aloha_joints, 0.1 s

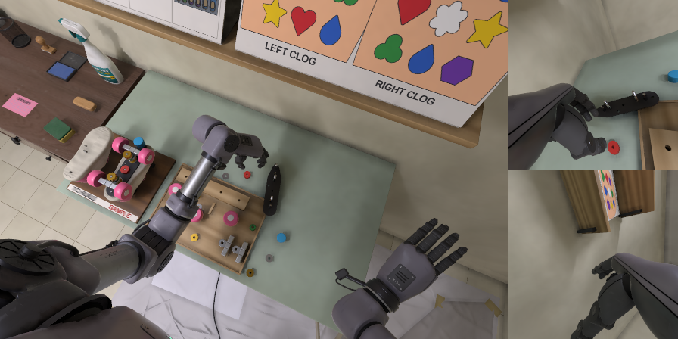R joints -26 1 136 124 21 -151, 444 -255 299, 75 -49 -44, 57 16 80, 96, tips 15 -12 123, 26 105 124, 5 106 125, -16 106 122, -40 102 103. L joints 6 5 102 33 -84 -40, 464 209 107, -9 -5 -99, -70 71 2, 40, tips 15 -19 124, 23 -74 126, 5 -74 125, -11 -40 66, -27 -38 60. Torso joints 602. Base. Head 33 69. Camera 207 30 869, 30 20 -93, 54 -84 0
[0.101, 0.082, 1.773, 0.572, -1.469, -0.693, 0.41, 0.015, -0.019, 0.124, 0.023, -0.074, 0.126, 0.005, -0.074, 0.125, -0.011, -0.040, 0.066, -0.027, -0.038, 0.060, -0.461, 0.010, 2.374, 2.157, 0.366, -2.635, 1.00, 0.015, -0.012, 0.123, 0.026, 0.105, 0.124, 0.005, 0.106, 0.125, -0.016, 0.106, 0.122, -0.040, 0.102, 0.103, 0.602, 0.000, 0.000, 0.000, 0.575, 1.201]

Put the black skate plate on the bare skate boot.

[0.098, 0.086, 1.776, 0.576, -1.469, -0.692, 0.42, 0.015, -0.019, 0.125, 0.023, -0.075, 0.125, 0.005, -0.074, 0.125, -0.011, -0.040, 0.067, -0.027, -0.038, 0.060, -0.464, 0.000, 2.374, 2.152, 0.360, -2.638, 1.00, 0.015, -0.012, 0.123, 0.026, 0.105, 0.124, 0.005, 0.106, 0.125, -0.016, 0.106, 0.122, -0.040, 0.102, 0.103, 0.602, 0.016, -0.012, -0.081, 0.572, 1.200]
